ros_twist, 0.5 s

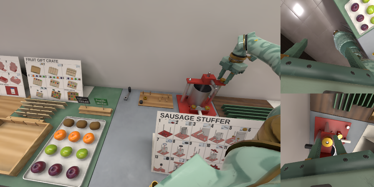R 339 -725 229, 0 1 -100, -97 23 0, 36. L 301 443 342, 1 0 -100, 0 -100 0, 110. Base. Camera 116 -41 626, 63 -36 -69, -49 -87 0

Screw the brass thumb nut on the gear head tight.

right_twist: {linear: {x: -0.002, y: 0.001, z: 0.000}, angular: {x: 0.01, y: 0.00, z: 0.49}}
right_gripper: {position: 0.021}
left_twist: {linear: {x: 0.000, y: 0.000, z: 0.000}, angular: {x: 0.00, y: 0.00, z: 0.00}}
left_gripper: {position: 0.110}
cmd_vel: {linear: {x: 0.000, y: 0.000}, angular: {z: 0.000}}
